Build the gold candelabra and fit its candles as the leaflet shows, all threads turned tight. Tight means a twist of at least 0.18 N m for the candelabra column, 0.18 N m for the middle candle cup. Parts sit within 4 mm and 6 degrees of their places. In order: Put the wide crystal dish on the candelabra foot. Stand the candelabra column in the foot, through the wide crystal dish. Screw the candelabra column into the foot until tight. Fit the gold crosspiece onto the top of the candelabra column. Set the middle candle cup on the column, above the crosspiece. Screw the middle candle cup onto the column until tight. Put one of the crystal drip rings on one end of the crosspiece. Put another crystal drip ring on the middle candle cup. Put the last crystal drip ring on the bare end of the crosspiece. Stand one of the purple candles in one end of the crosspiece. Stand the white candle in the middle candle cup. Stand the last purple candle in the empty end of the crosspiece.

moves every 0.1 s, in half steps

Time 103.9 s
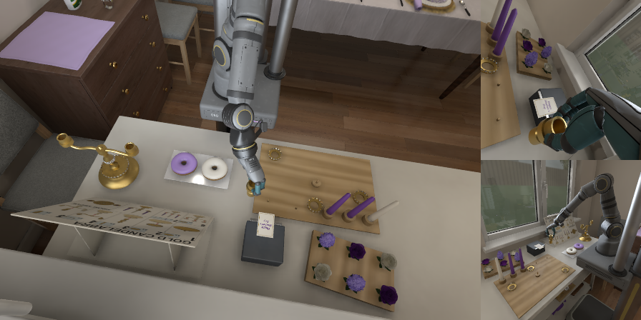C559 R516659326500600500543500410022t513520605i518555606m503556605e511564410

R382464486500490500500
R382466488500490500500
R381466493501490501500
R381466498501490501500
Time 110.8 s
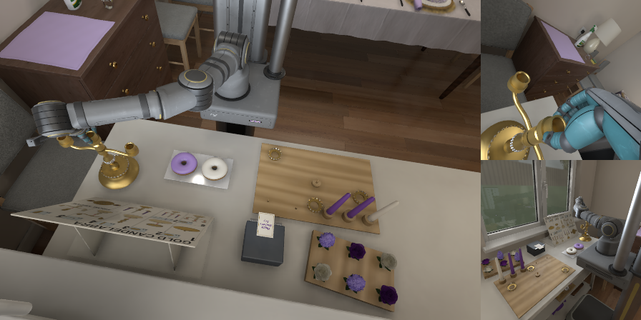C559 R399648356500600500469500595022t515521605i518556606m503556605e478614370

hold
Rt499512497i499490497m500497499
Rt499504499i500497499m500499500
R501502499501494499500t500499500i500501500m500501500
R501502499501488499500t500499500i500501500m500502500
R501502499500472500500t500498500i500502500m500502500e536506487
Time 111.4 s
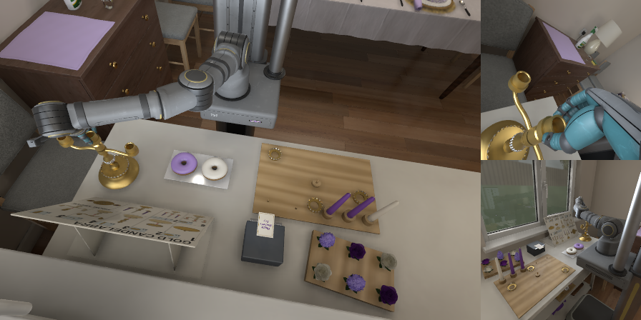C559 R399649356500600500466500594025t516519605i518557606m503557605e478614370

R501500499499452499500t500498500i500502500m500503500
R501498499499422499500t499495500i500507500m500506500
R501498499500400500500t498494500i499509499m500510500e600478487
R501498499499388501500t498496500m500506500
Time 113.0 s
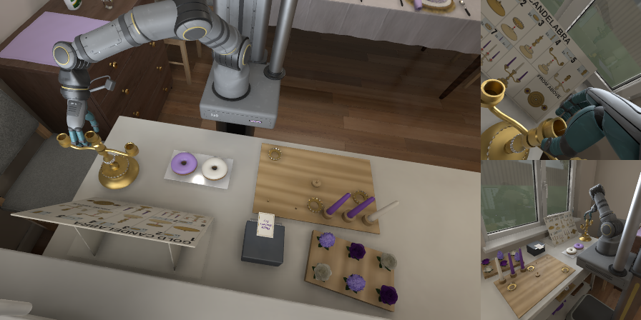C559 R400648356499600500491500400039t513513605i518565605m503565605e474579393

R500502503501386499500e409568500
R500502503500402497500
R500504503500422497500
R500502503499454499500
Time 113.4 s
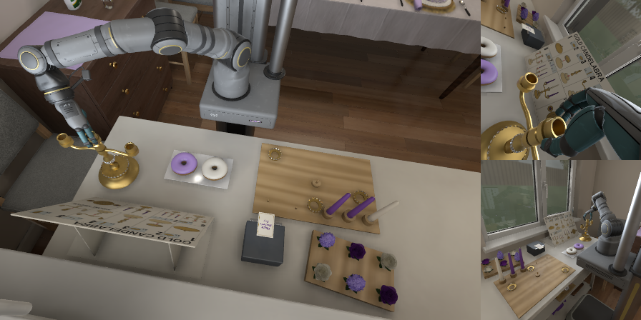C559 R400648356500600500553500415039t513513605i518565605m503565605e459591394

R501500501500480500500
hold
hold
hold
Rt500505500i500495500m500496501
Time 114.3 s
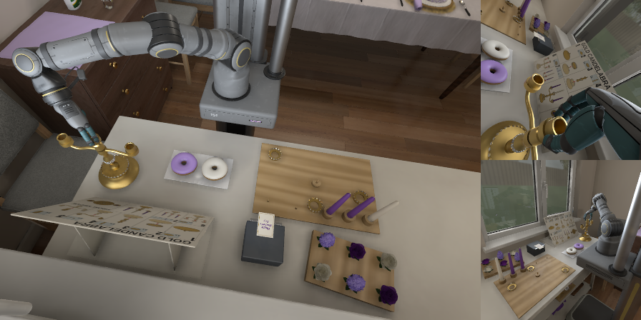C559 R400649357500600500559500419028t513519605i518560605m503560605e457592394

R501500499500516500500t500505500i500495500m500495500
R501500499500532500500t500499500i500495500m500499500
R500500500500552500500
R499500499500578500500t501508498i500497499m500496498e561452491
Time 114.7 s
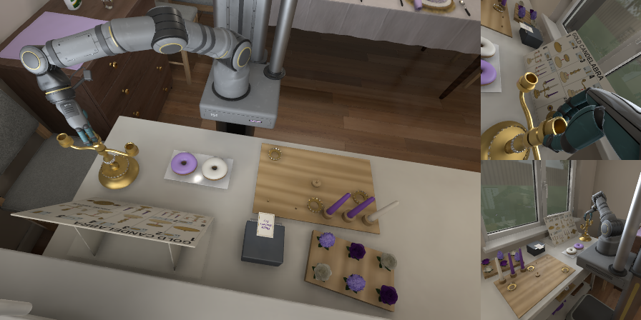C559 R400649356500600500542500409026t513518605i518555606m503558606e462588394

R499500499501598501500t501515497i500494498m500494498
R499500499501610501500
R499500499500612500500t501514497i499493498m501493498
R497500500500612500500t501515496e587468491
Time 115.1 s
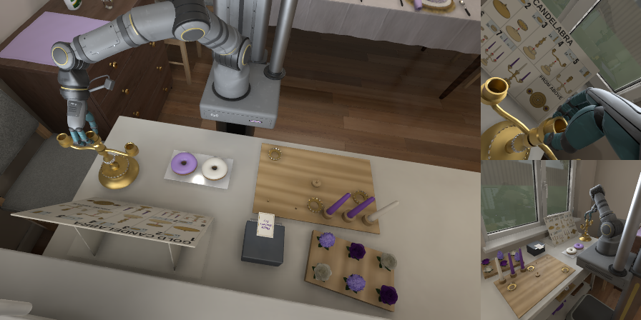C559 R400649356500600500476500403023t513521605i518555605m503558606e477577393

R497502500501612499500t501516495i499491497m501491497
R499502501503614500500
R497504503503614500500t501515496e586540435
R497502503501612501500t501514496
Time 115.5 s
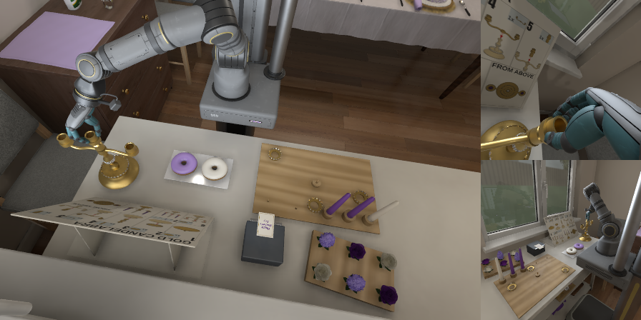C559 R400649356501600500417501445023t513522604i519556605m503560606e493578386

R499502501501612501500
R499500501503614500500e545636414
R499500501501614499500
R497500503501614499500
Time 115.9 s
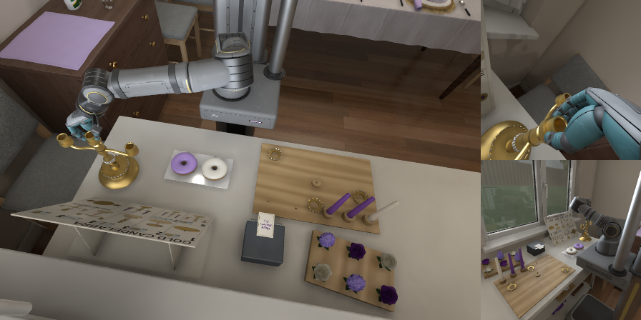C559 R399649356501600499401501514023t513522604i519556605m503559606e502600371

R499502504501614499500
R500502503503614500500e422568487
R502502504503612500500
R502500504500598500500
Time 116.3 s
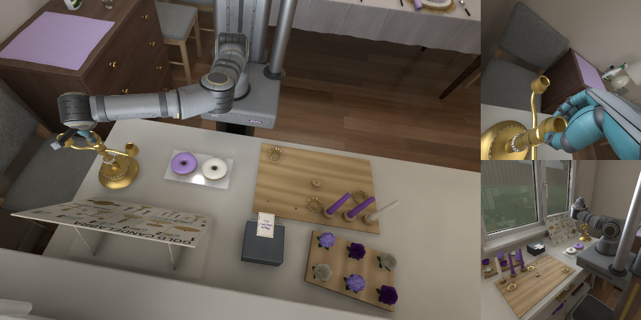C559 R399649356500600500436500577023t514522604i519556605m503559606e489613368

R502500504499580499500
R503500503499548499500
hold
R504500501499504499500
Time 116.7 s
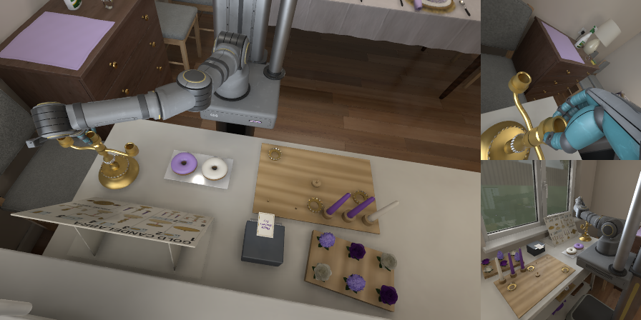C559 R399649356500600501469499595023t515521604i519555605m504558606e477614371

hold
hold
Rt499508498i499496499m500496498
R503500500499498499500t499500500i500501500m500501500
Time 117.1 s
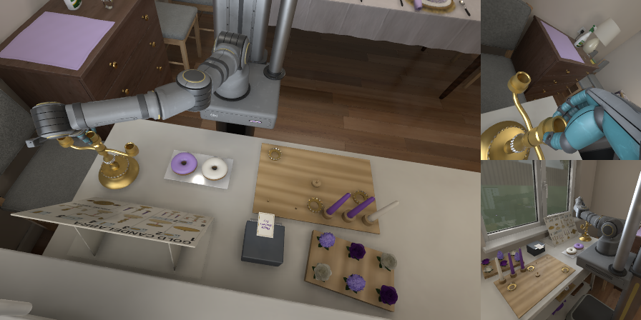C559 R399649356500600501469499595023t515521605i519555605m504558606e477614371

R503500500499494499500t500499500
R503500500499488499500t500499500i500502500m500502500
R503500500499470499500t500498500i500502500m500503500
R501500499499450499500t499498500i500502500m500504500e563502482
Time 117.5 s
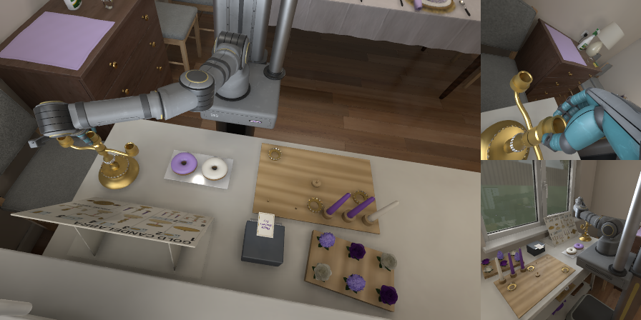C559 R399649356501600500462500592028t515518605i519558605m503560606e480614370

R503500497499422499500t498493500i500507500m500507500
R500498497499402501500t498495500i499507500m500505500
R501498499499390501500t498497500i499505500m500503499
R501500501501386501500e575436513
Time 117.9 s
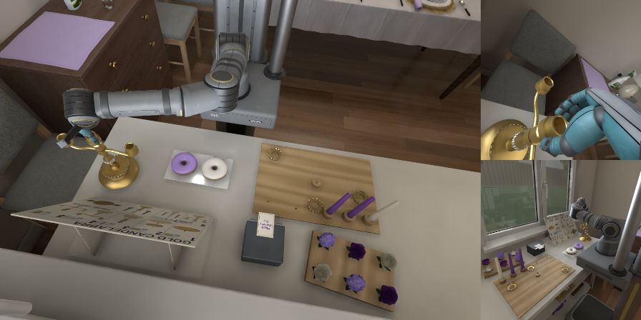C559 R399649356501600499417501556039t514513605i518565605m503566606e496609367

R501500501501384501500
R501500501501384501500e514388549
R500500503500384500500
R500502503500384500500e445376588
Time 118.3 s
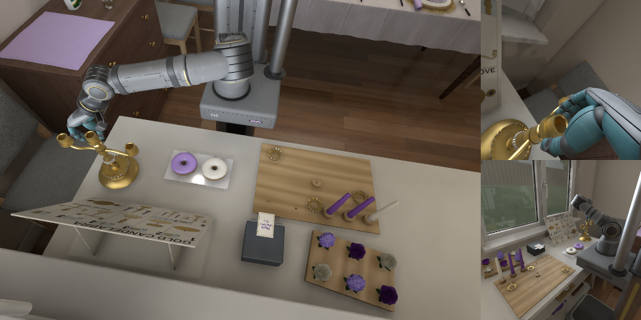C559 R400649356501600500401502484039t513513605i518565605m503566605e501590376

R499500501499384501500
R499496499500384503500
R499492499499384501500e413470558
R499494499499384501500e413504531
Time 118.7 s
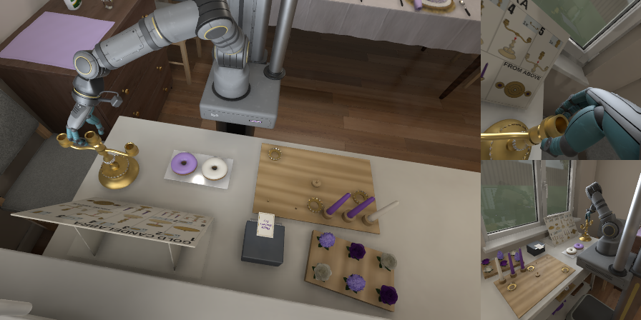C559 R400649356500600501438501421039t513513605i518565605m503566605e486575391

R499498501500382500500
R499500501500382500500
R500500503500384500500
R499502504500386497500
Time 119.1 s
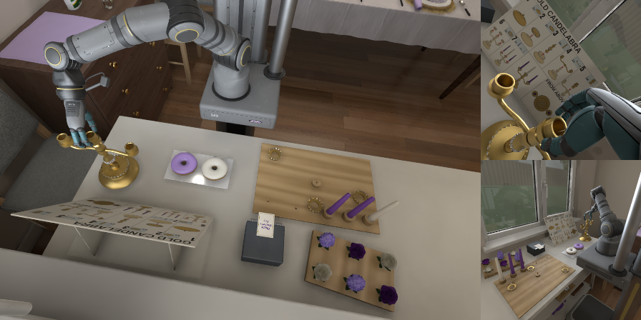C559 R400649356499600500510501400039t513513605i518565605m503566605e469581394

R499502504500400497500e419572501
R499502504500422497500
R501502501500454500500
R501502501500480500500
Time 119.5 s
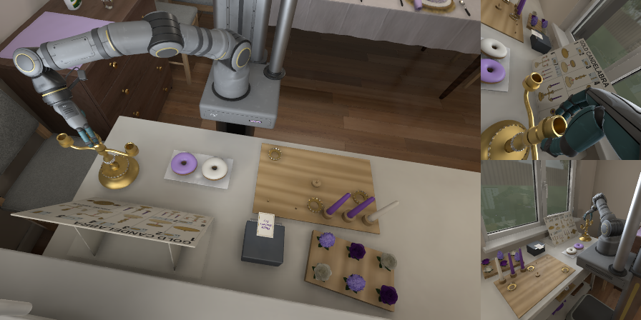C559 R399649357499600500559500419039t513513605i518565605m503566605e457592394

hold
hold
hold
R501498499500502500500t500507500i500495500m500495500
hold
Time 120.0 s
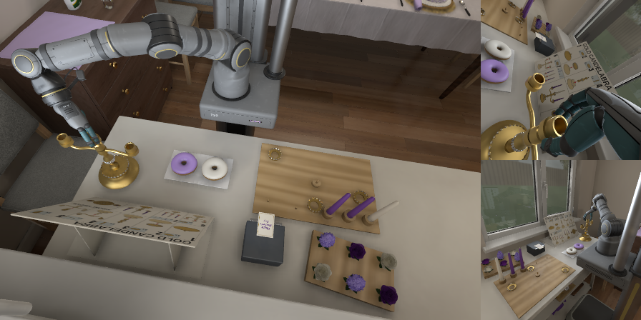C559 R400649357500600500561500421037t513514605i518564605m503565605e457593394

R501498499500504500500i500495500m500495500
R500500500500506500500t500505500i500495500m500495500
R500500500500510500500t499500500i500495500m500495500
R500500500500516500500i500495500m500495500
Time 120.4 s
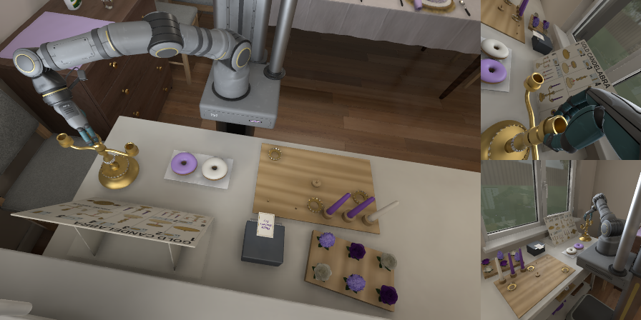C559 R400649357500600500558500418026t513520605i518558605m503559605e457592394

R501500499500532500500t500502499i500499500m500499500
R501500499500552500500t501509498i500497499m500499499
R500498497501578501500t502515496i499494498m500497498e561448494
R500498497501598501500t502517495i499491497m500495498
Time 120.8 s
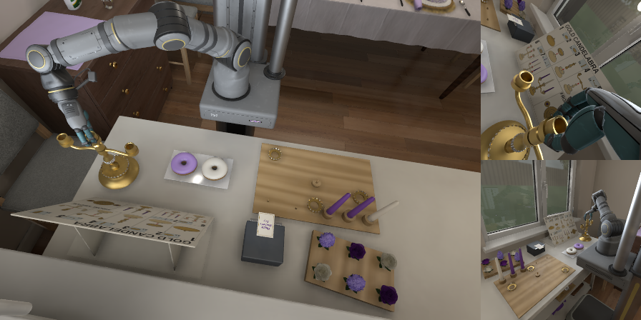C559 R400649356499600500530500405024t512521604i518557605m503559605e464585394

R500498497500610500500t502516496
R501498499500612500500e589450496
R501498499500612500500
R501498499501614499500
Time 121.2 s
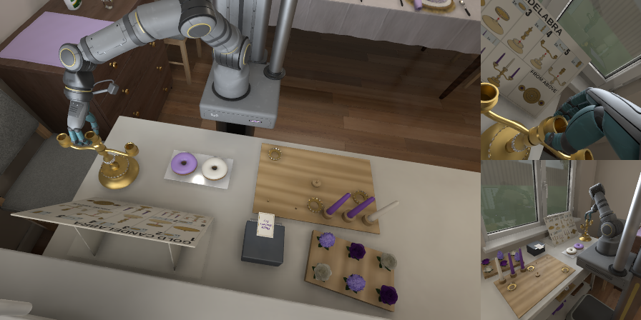C559 R400649356500600500459500409024t512522604i518557605m503559605e480576393

R500498500501614499500t502514496e586508460
R499500499501612499500
R499500499501612501500
R499498499501612501500e575614403
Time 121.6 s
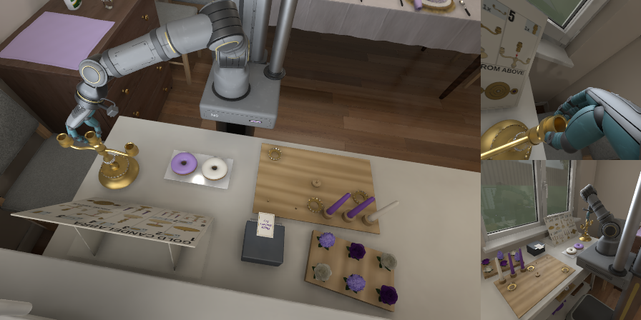C559 R400649356501600500408501460024t513523604i518558605m503560605e496581383

R499498499501614501500
R499498499503614500500
R500498500501614501500
R500498500501614501500
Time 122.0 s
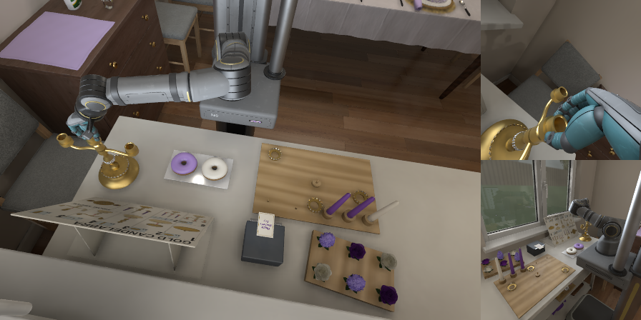C559 R399649356501600500405501532024t513523604i518558605m503560605e501604369

R499498501500614500500e425566490
R499498501500612500500t500512497i500489497m501492498
R500498503500598500500
R501498501500578500500
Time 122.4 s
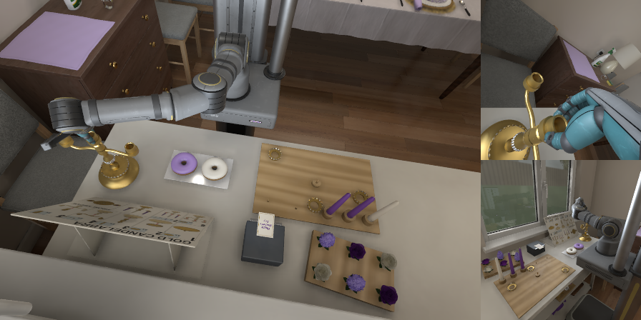C559 R399649356500600500450500586023t513522604i518557605m504559606e484614368

R503498503500548500500
hold
hold
Rt500515496m500494497
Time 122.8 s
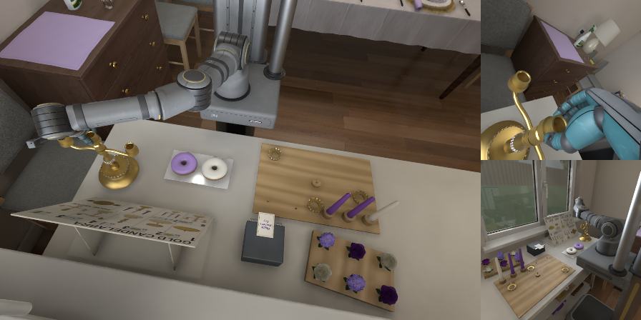C559 R399649356500600501469499595023t514521605i519556605m504558606e477614371

hold
Rt500507498i499496499m500497499
R503498500497498500500t500499500i500499500m500500501
R501498499499496499500i500501500m500501500
R501498499499492499500t500499500i500502500m500502500
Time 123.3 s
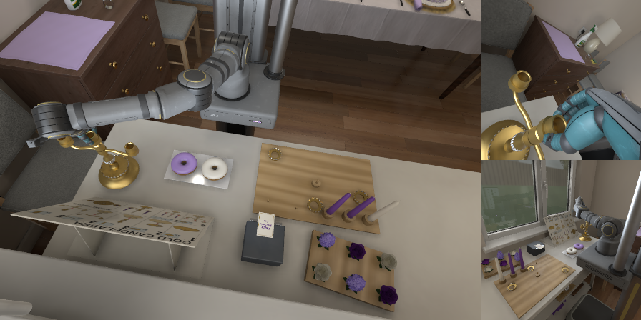C559 R399649356501600500468500595026t514520605i519558605m504559606e477614371

R501498499500480500500t500498500i500502500m500503500
R501498499500462500500t500497500i500503500m500504500
R501498499500438500500t499494500i500506500m500505500e577496482
R501500499500412500500i499505500
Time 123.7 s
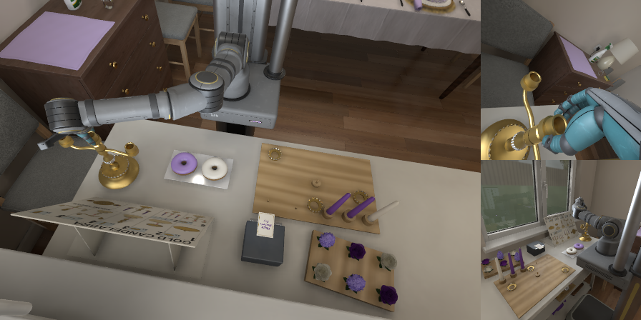C559 R399649356501600500442501582034t513516605i519562605m504564606e485613368

R501498499499394501500i499504500e600468492
R503498500500386500500
R501498501500384500500e562422522
R500500503501384501500
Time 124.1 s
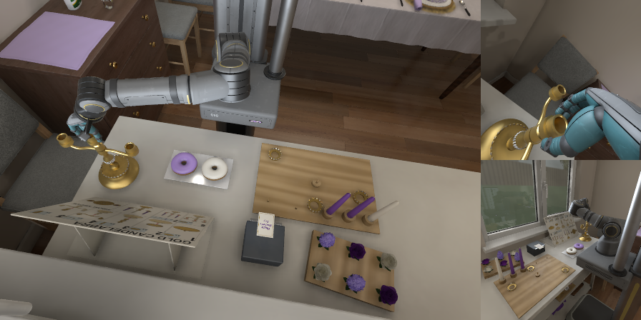C559 R400649356502600500402502521039t513514605i518565605m504565606e501604369

R500500503500386503500
R501502501500386500500e460370583
R500500503500384500500
R499498501500384500500
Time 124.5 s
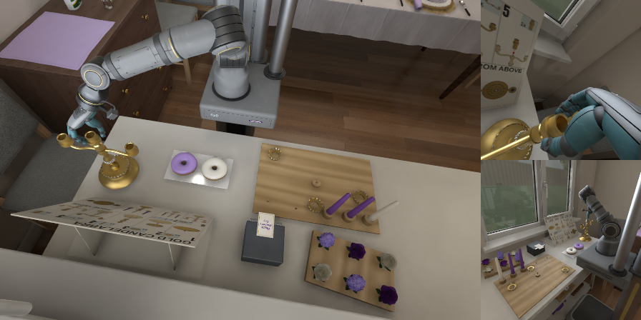C559 R400650356502600501414502449039t513514605i518565605m504565606e496581383

R499494499500384503500e413452572
R499492499497384503500
R499496499499382501500
R499498501499382499500e410538506
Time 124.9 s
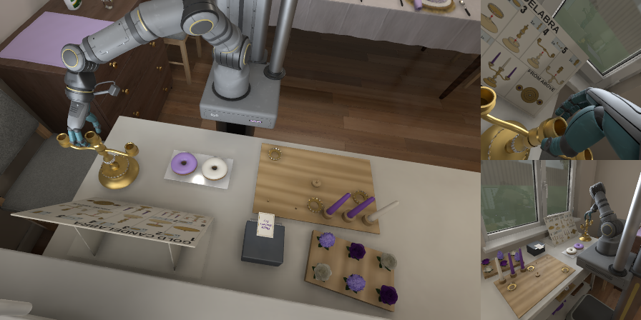C559 R400649356499600501472500404039t513514605i518565605m504565606e479575394

R497500503500382500500
R499502504500384497500
R499502504500394497500
R500502503501410499500
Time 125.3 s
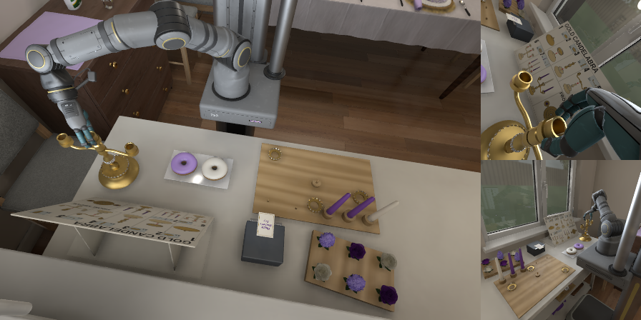C559 R400649356499600500543500410039t513514605i518565605m504565606e463586394

R501500501500436500500
R501500501
hold
hold
Rt500504500i500497500m500497500
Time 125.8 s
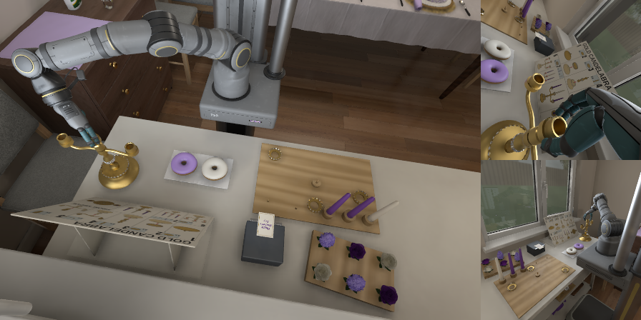C559 R400649356499600500561500420039t513514605i518565605m504565606e457592395

Rt500506500i500495500m500494500
R500500500500504500500i500495500
R500500500500506500500t500505500i500495500m500494500
R501500499500510500500t500505500i500495500m500494500
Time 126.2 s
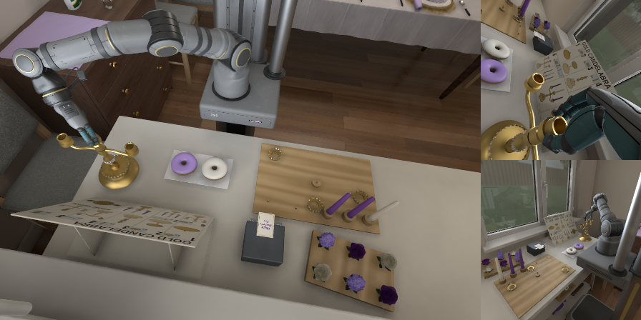C559 R400649357499600500559500419028t513519605i518560605m504559606e457592395

R501500499500516500500t500499500i500495500m500494500
R501500499500532500500i500495500m500499499e525478493
R500500500500552500500t500502500i500499500m500498499
R499500499500578500500t500509498i500497499m500496498
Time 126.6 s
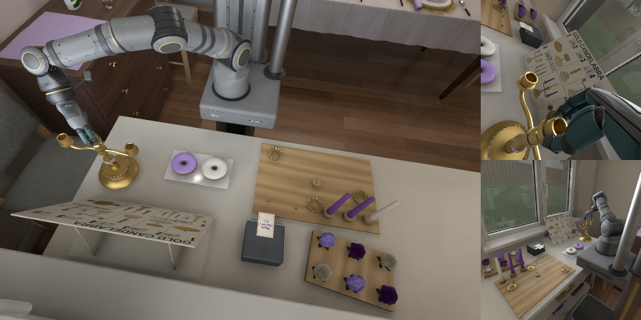C559 R400649356499600500542500409026t513518605i518556606m504557606e461588394

R499498499500598500500t501514497i499494498m500494498
R500498500500610500500t501512497i499493498e586442496
R500498500500612500500t501512497m500493498
R500500500501612499500t501513497i500492498
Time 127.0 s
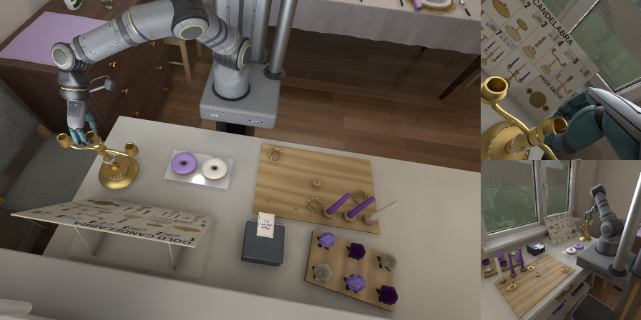C559 R400649356500600500476500403024t512520604i518556605m504558606e476577394

R500500500501612499500t502514496i500491497m500492497
R500502500503614500500t502515496i500490497m500491497e586504460
R500502503503614500500i499490497
R500502500501612501500t501514497e589580408
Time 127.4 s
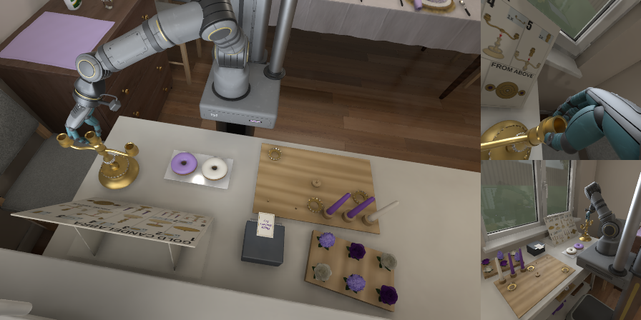C559 R399649356501600500417501445023t513521604i518556605m503558606e492576388

R500500500501612501500
R500500500503612500500
R500500500503614500500
R501500501503614500500
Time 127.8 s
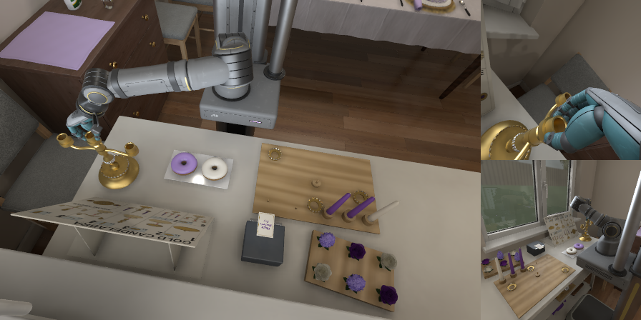C559 R399649356501600499401501514023t513521605i518556605m503558606e502598371

R501500501503614500500e449592469
R501500501501614499500
R501500501501612499500
R501500501500598500500
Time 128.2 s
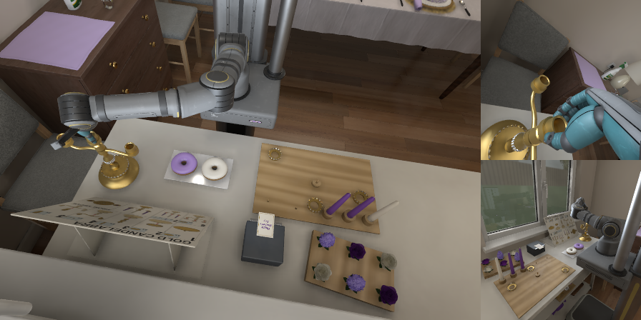C559 R399649356501600500437500577023t513522605i518556605m503558606e489612368

R503500503500578500500
R503500503500548500500
Rt499513496m501490496
hold
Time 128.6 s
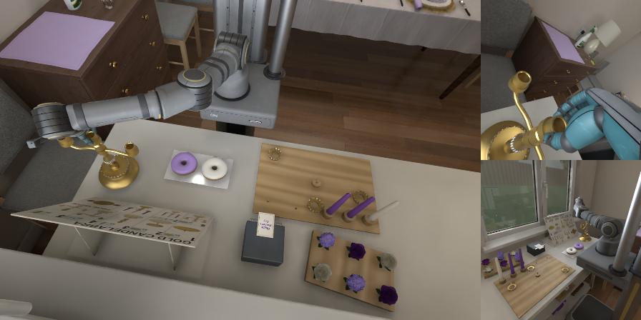C559 R399649356500600501469499595023t514521605i518555605m503557606e477613371

hold
hold
R503498500499498499500t499508499i500496499m500496499
R503498497499496499500t500501500i500501500m500501500
R503500497499494499500t500499500
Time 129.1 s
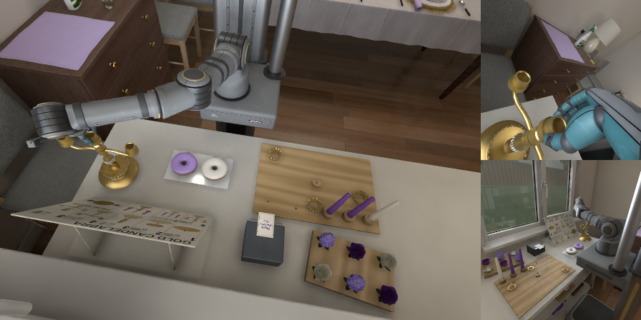C559 R399649356500600500469500595025t514520605i518557605m504558606e477613371

R501500499499488499500t500498500i500501500m500502500e518506495
R503500500500472500500t500497500i500501500m500502500
R500500500500450500500t500497500i500502500m500503500
R501498499500424500500t499494500i499508500m500507500
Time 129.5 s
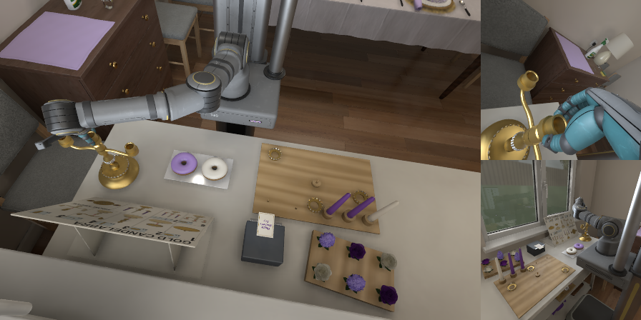C559 R399649356501600500448500585030t514517605i518559606m504561606e483614369

R501498499499402501500t499496500i499508500e601474488
R503498500499388501500i499506500m500504500
R501498501500384500500i500501500m500501499
R500500503501384501500e544408532
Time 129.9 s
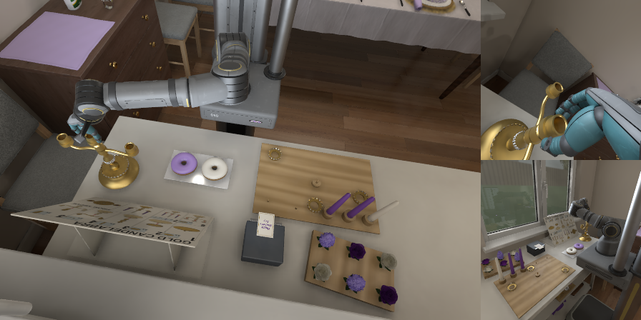C559 R399649356501600500405502530039t513514605i517566606m504566606e500605369

R499500501501386501500
R500500503501386501500
R501500501500386500500e441372595
R501500501500384500500
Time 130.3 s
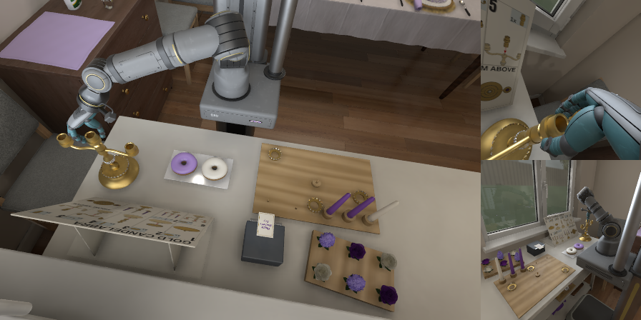C559 R400650356502600501409502458039t513514605i518565606m504565605e497583381

R500496500499384501500e412434585
R497492500499382501500
R497494500499382501500
R497496500499382501500
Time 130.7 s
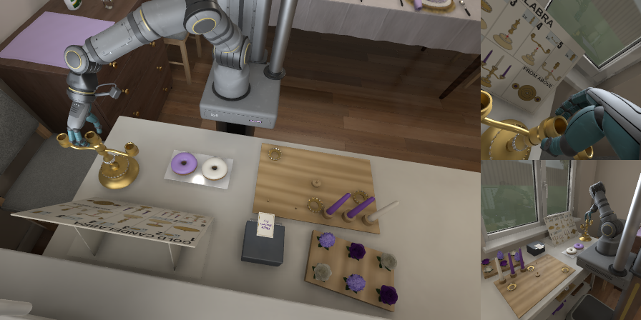C559 R400649356500600501463501407039t513514605i518565606m504566605e481574394

R499500501499384499500e411546502
R499500501499384499500
R500502503501386499500
R499502504500400500500
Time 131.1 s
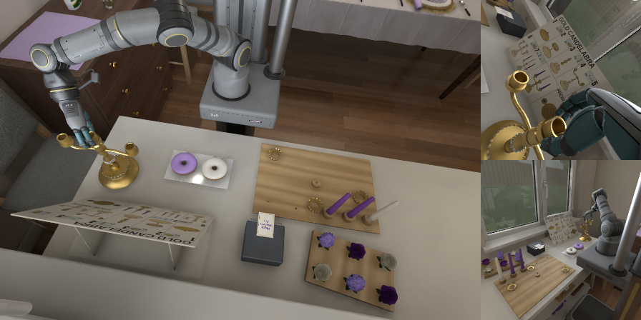C559 R400649356499600500536501407039t513514605i518565606m504566605e465584395

R500502503500422497500
R500502503500454497500
hold
R501500501500496500500
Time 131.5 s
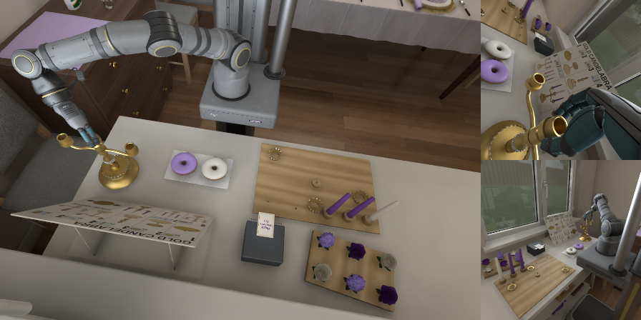C559 R400649357500600500561500421039t513514605i518565606m504566605e456592395

hold
hold
Rt500506500i500494500m500495500
R501500499500502500500
R501500499500504500500t500506500i500494500m500495500
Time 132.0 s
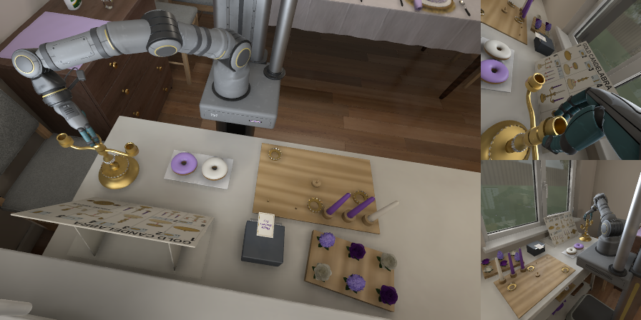C559 R400649357500600500560500420030t513518605i518560606m504561605e456592395

R500500497500506500500t500505500i500494500m500495500
R499498499500510500500t499505500i500494500m500495500
R500498500500516500500t499500500i500494500m500495500
R500500500500532500500t500504499i500497499m500499500e527476492
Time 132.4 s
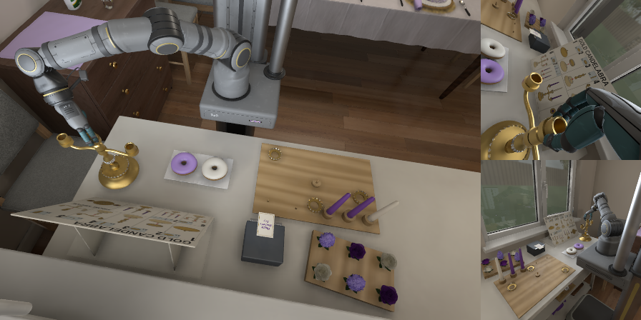C559 R400649357500600500554500416026t512519605i518556606m504558606e457591395

R501500499501552501500t501510498i500494498m500497499
R499500499501578501500t502517496i499491497m500496498
R500498497500598500500t502517495i499490497m500495498
R500498497500610500500t502517495i499489497m500494498
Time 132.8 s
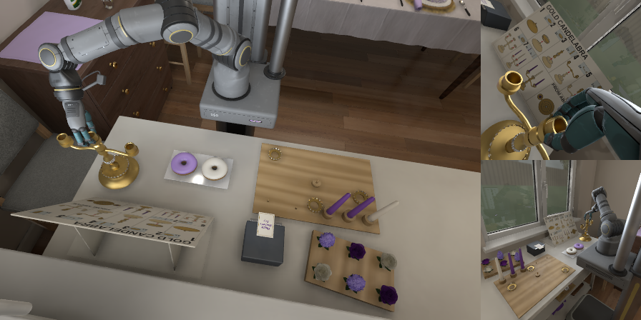C559 R400649356500600500504500400024t513521605i518556605m503559606e468581394

R500498497500614500500e589452498
R499498499500614500500m500493498
R499498499500612500500
R500500500503612500500e585504462
